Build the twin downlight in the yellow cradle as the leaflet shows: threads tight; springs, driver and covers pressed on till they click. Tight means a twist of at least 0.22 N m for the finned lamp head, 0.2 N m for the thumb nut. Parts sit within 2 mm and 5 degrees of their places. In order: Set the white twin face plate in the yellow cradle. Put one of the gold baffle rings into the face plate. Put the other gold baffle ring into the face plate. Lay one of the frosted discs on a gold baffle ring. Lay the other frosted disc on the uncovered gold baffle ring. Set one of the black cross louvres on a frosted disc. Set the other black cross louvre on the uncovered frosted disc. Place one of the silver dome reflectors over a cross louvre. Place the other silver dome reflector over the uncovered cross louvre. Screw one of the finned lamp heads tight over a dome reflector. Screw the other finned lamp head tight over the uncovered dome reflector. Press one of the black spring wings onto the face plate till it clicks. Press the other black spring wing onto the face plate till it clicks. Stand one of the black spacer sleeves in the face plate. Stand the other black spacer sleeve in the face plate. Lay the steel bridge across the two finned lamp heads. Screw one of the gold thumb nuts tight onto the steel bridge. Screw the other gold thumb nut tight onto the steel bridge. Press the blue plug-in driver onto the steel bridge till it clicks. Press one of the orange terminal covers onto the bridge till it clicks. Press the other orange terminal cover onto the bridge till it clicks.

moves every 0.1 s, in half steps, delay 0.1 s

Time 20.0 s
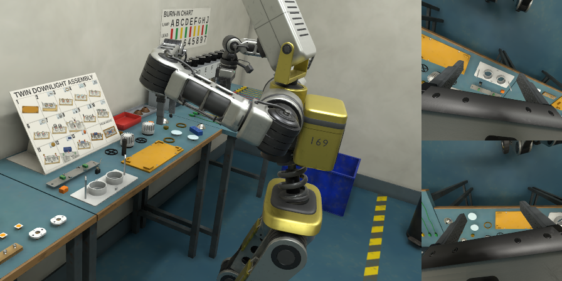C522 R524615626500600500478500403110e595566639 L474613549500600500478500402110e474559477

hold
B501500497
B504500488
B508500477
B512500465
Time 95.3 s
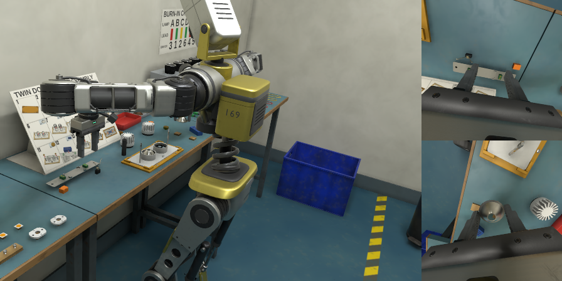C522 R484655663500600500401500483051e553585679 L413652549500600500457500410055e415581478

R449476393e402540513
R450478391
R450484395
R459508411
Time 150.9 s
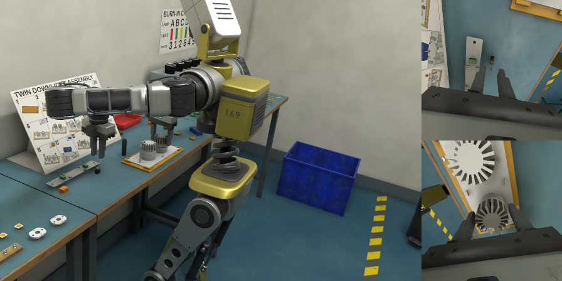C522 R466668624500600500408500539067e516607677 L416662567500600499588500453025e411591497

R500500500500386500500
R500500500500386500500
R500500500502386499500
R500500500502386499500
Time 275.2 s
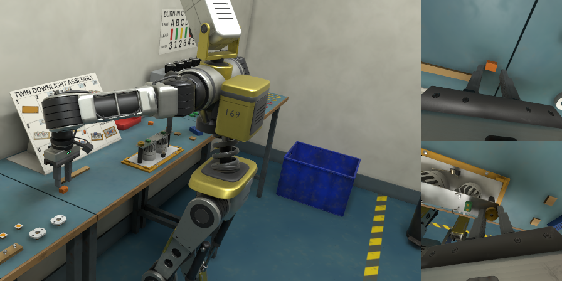C522 R472659637500600500502500600025e529597681 L398672530500600500462500407035e420587468

R498500501500612500500
R498500501501612502500
R498500501501612502500
R500500500500612500500
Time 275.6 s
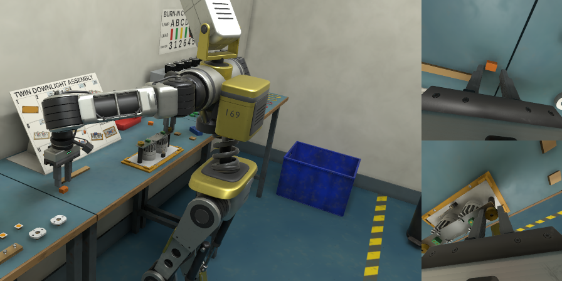C522 R472659637500600500576500565025e529598681 L398672530500600500462500407035e420587468

R500500500498612501500
R500500500498612501500e502500499
R500500500500600500500
R500500500500578500500
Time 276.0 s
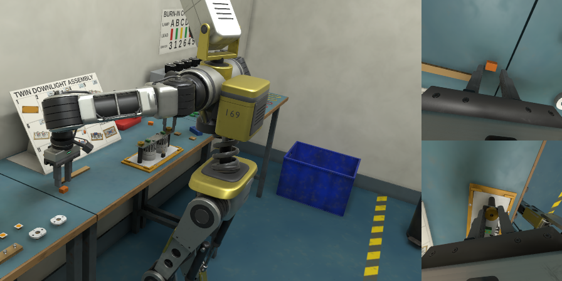C522 R472659637500600500599500489026e530599680 L398672530500600500462500407035e420587468

R500502500500550500500
R500502500500524500500
hold
R500500500
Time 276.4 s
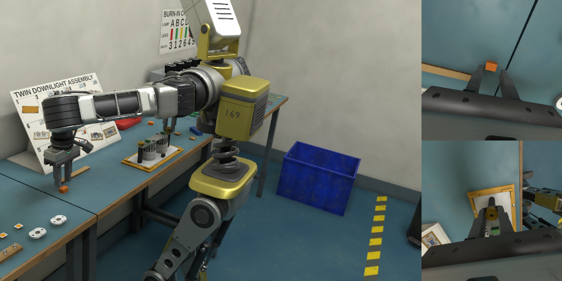C522 R472659637500600500592500460025e530600680 L398672530500600500462500407035e420587468

hold
R500500500500502500515
R500500500500502500509
hold
hold
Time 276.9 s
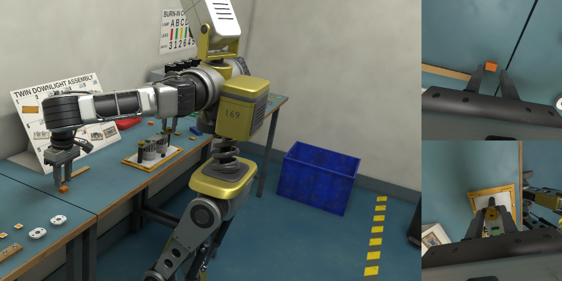C522 R472659637500600500592500460034e530600680 L398672530500600500462500407035e420587468

R502486506
R507460512
R520458535500486500500
R537482567500460500500
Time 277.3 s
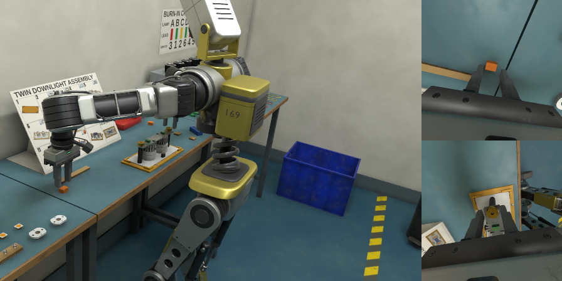C522 R473653639500600500592500461034e531598681 L398672530500600500462500407035e420587468

R548508589500444500508
R551526596500442500500
R551534596500444500500
R553534595502446499500
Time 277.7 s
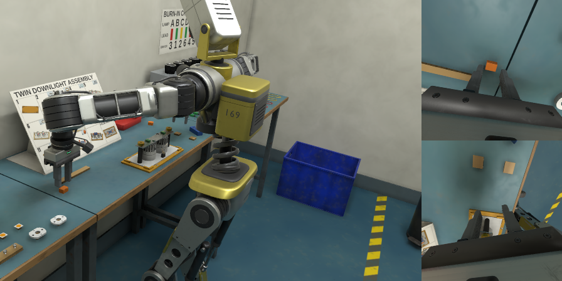C522 R484656658500600500600500499042e549588680 L398672530500600500462500407035e420587468

R552534593502446499500
R552534593500444500500
R549532592500446500500
R547530587502452499500
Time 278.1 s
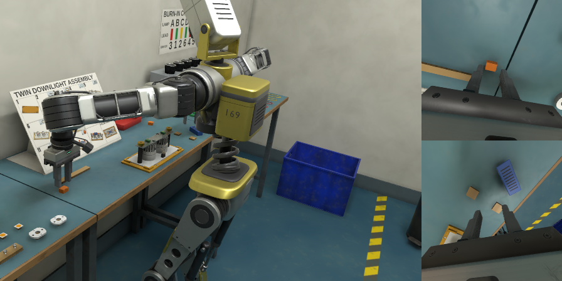C522 R495663679500600499592500539042e560579676 L398672530500600500462500407035e420587468

R535530566502462499500
R520530539500476500500
R509524518500488500500
R504512505
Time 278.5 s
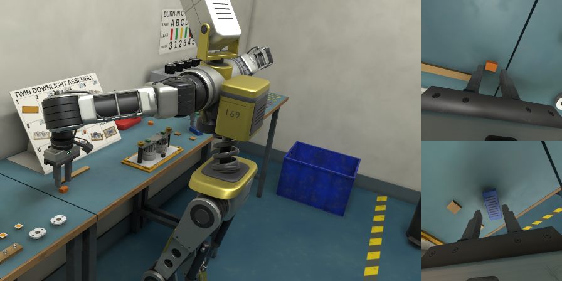C522 R501670691500600499580500559042e562578675 L398672530500600500462500407035e420587468

hold
hold
hold
R500504500500504500500
R500512500
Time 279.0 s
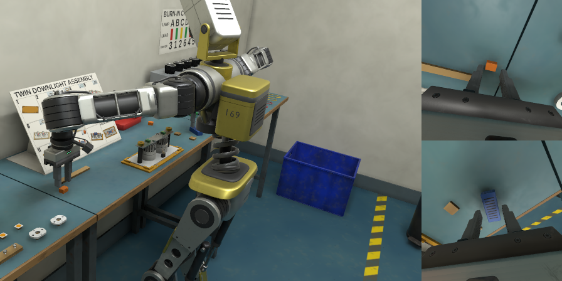C522 R502671691500600500580500560042e561578676 L398672530500600500462500407035e420587468

R499524498500504500500
R499532498
R500528500
R500518500
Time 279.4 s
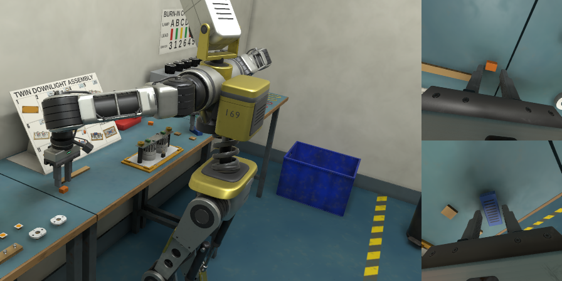C522 R501675691500600500582500558042e560580676 L398672530500600500462500407035e420587468

R500508500
hold
hold
R500500500500500500460
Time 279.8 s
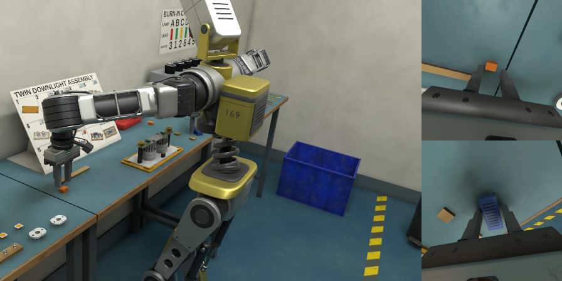C522 R501678691500600500582500558042e559581677 L398672530500600500462500407035e420587468

R500500500500500500460
R500500500500500500467
hold
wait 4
R500476500
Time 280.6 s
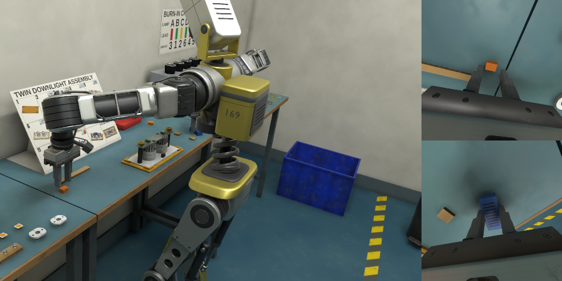C522 R501678691500600500582500558029e559581677 L398672530500600500462500407035e420587468

R499448498500498500500
R493424488501494502500
R484414470500486500500
R469428443500458500500
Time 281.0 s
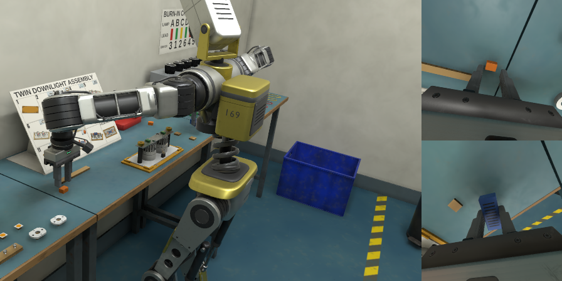C522 R501665689499600500580500561029e562577675 L398672530500600500462500407035e420587468

R458452420499432498500
R450470406499422498500
R449476402500422500500
R448478400500422500500
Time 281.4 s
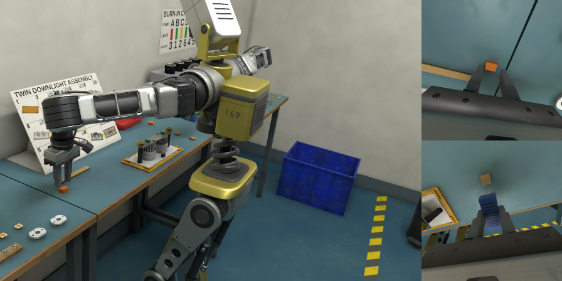C522 R491655671500600500541500591029e561578676 L398672530500600500462500407035e420587468

R448478400500422500500
R446478401500424500500e420550521
R447476403500424500500e405548516
R449476402499424498500e392548510
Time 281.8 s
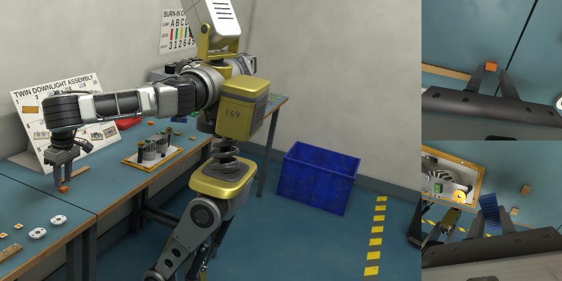C522 R480650650499600501483499599029e547588680 L398671530500600500462500407035e420587468

R450480399497424499500
R448478400498424501500
R449478404500426500500
R456486416500432500500
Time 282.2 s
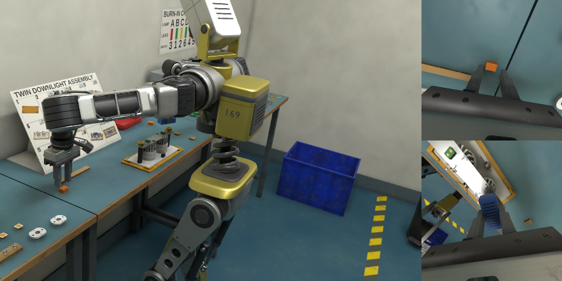C522 R468645628500600500432500573029e522599680 L398672530500600500462500407035e420587468

R464498430500442500500
R476516456500464500500
R488528475498486501500
R496534489498496501500
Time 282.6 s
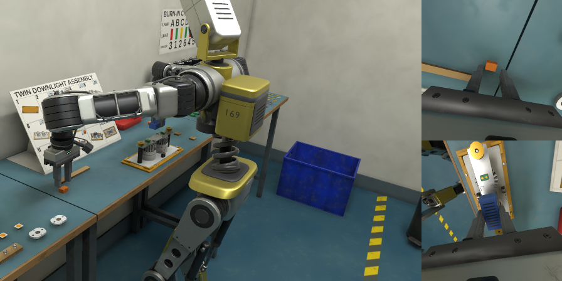C522 R462646615500600501410500544029e502603674 L398672530500600500462500407035e420587468

R499530496
R499518498
R500506500
hold
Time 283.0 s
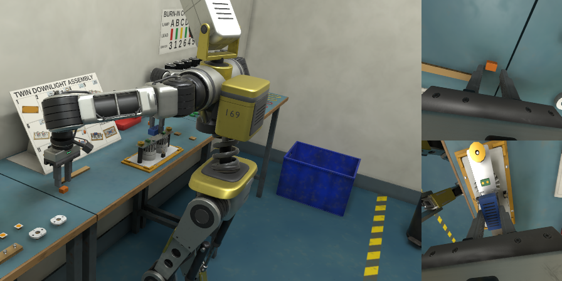C522 R461652614500600500410500543029e502606673 L398672530500600500462500407035e420587468

hold
R498508501500500506500
R498514501502500510500
R501516502502500510500
R500514500499500509500
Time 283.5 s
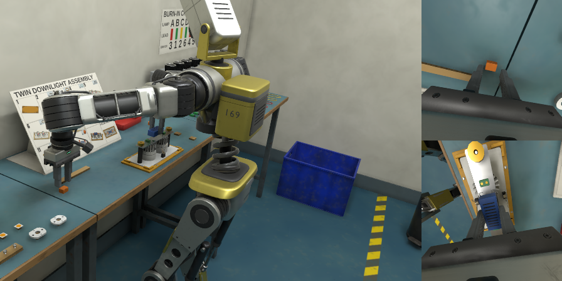C522 R461653614496600501410496543029e504607673 L398672530500600500462500407035e420587468

R500510500
R500506500501500502500
R501504502
R501500504
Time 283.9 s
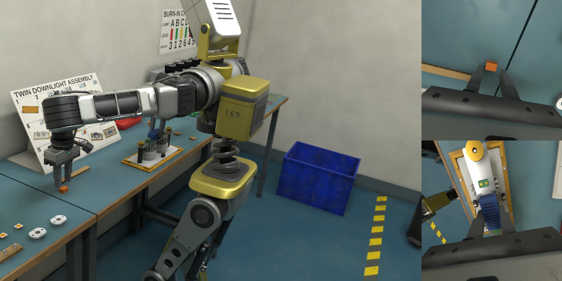C522 R461656615492600501410492544029e506608674 L398672530500600500462500407035e420587468

R501500504504500499500
R501502502506500498500
R502502499
R504500499
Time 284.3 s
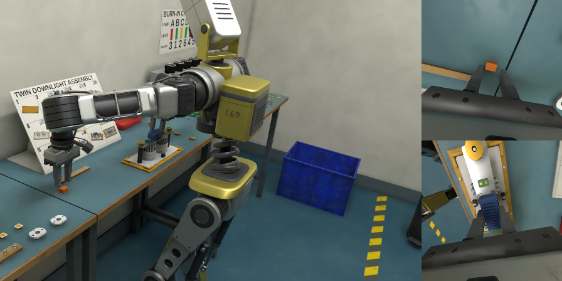C522 R461656615492600503410492543029e505608673 L398672530500600500462500407035e420587468

R504502499498500494500
R502502499496500489500
R500502500496500489500
R498502501497500493500
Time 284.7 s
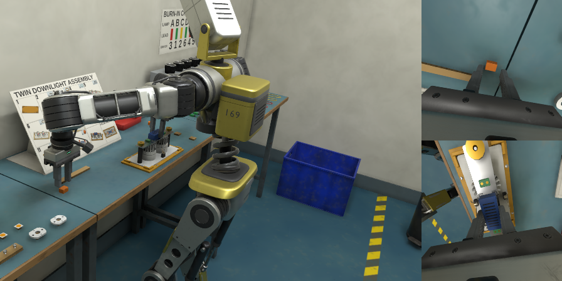C522 R462656615496600501410496543029e504608673 L398672530500600500462500407035e420587468

hold
hold
hold
R500502500
R500506500
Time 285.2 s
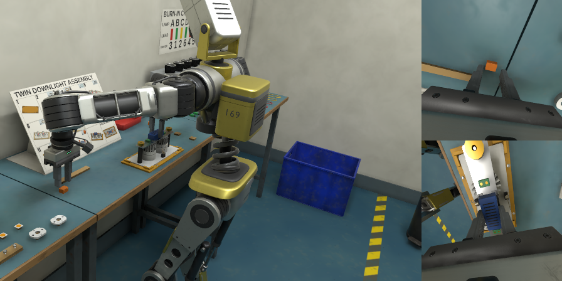C522 R461657615500600500410500543029e504608673 L398672530500600500462500407035e420587468

R500508500
R500508500
hold
hold
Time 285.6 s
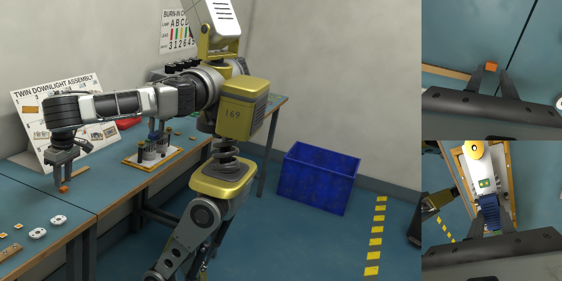C522 R461657615500600500410500543029e504608673 L398672530500600500462500407035e420587468

hold
R500504500
R500502500
R500500500
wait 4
R500500500500500500515
R500500500500500500510
hold
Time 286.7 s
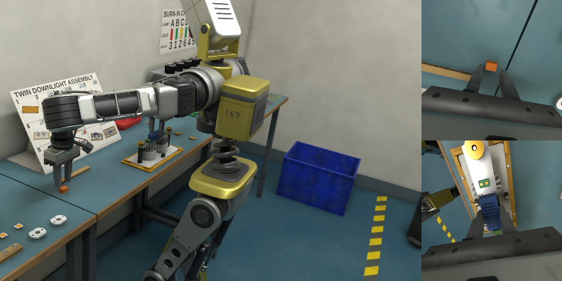C522 R461657615500600500410500543043e504608673 L398672530500600500462500407035e420587468

hold
R501486502 L500504500500502500500
R500458504 L501512502
R494448528500496500500 L501522502
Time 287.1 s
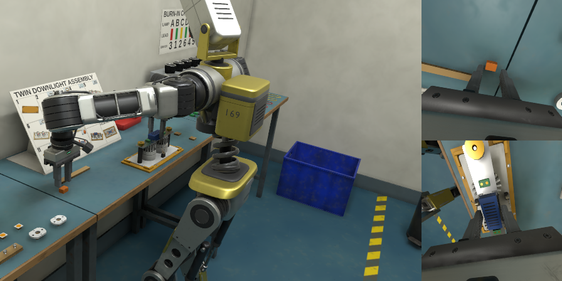C522 R461656615500600500410500543039e504608673 L398672530500600500462500408035e420587468

R489460565500490500500 L501528502
R484484595500486500495 L500524500
R480512609500484500500 L500516500
R480530613500484500500 L500510500
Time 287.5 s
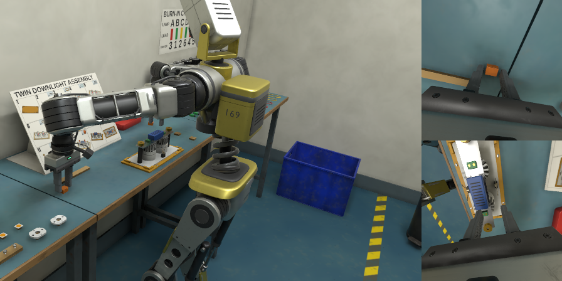C522 R459648627500600500407500537034e511601677 L398677530500600500461500408035e420589470

R480534613500484500500 L502506499
R480532613501484502500 L502502499498500501466
R480532613503484501500 L500500500
R480534613502484499500
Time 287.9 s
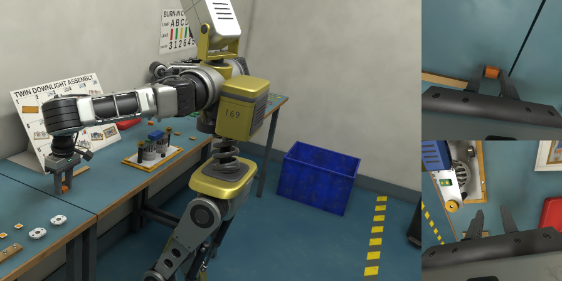C522 R455655652500600499403500526034e521599680 L398678530500600500461499408029e420590470

R480534613500484500500
R479534611501482502500
R479532611503482501500
R480532607502484499500
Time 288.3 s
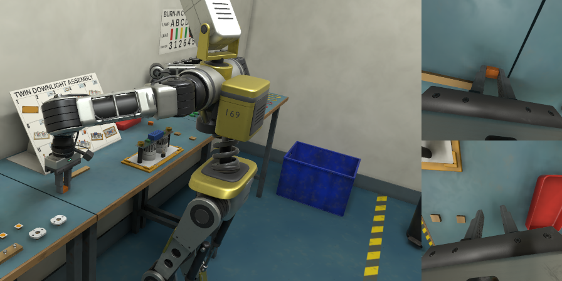C522 R450662677500600499401500514034e522599680 L398678531500600499461499408024e419590471

R480530602500486500500
R485530581501488502500
R489532547503492501500
R493526520
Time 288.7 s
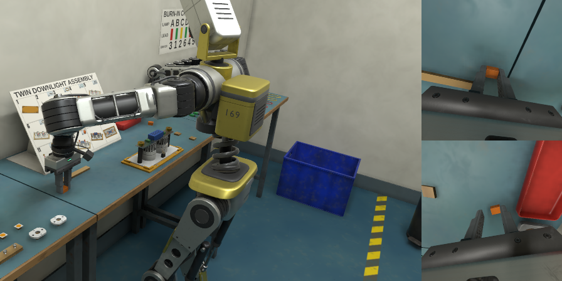C522 R447669699500600499400500504034e515601678 L398678531499600499461499408024e419590470

hold
R498502501
hold
hold
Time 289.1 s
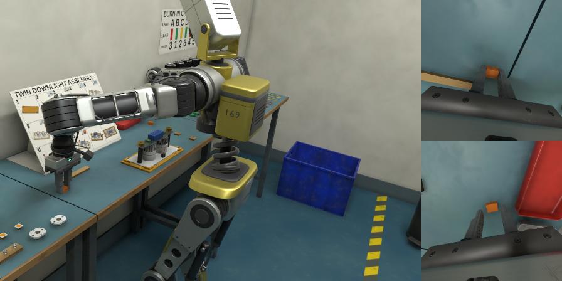C522 R446672701500600500400500502034e513602678 L398678530500600499461499408024e419590470

L503472501
L507442508502498499500
L525428531502484499500
L544430556500466500500
